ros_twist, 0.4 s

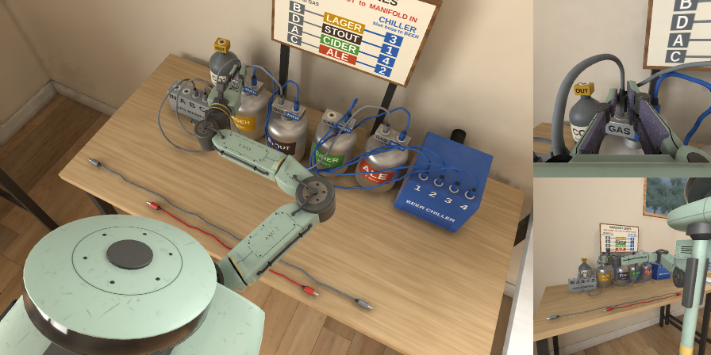R 859 248 1043, 99 15 6, 15 -99 1, 15. Base. Camera 65 -249 1950, 47 23 -85, 46 -89 1

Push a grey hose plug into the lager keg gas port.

twist: {linear: {x: -0.001, y: -0.001, z: -0.041}, angular: {x: -0.01, y: 0.06, z: 0.00}}
gripper: {position: 0.000}
cmd_vel: {linear: {x: 0.000, y: 0.000}, angular: {z: 0.000}}
